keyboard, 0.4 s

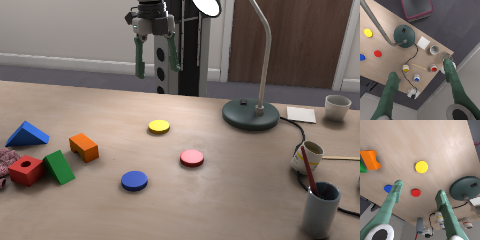R -46 365 848, 9 98 -15, 88 -1 47, 76. L 330 160 900, 0 100 0, 80 0 60, 100. Camera 533, 1 51 86, 100 -2 0

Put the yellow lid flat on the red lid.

R> f11 k1 e1 l1 x1
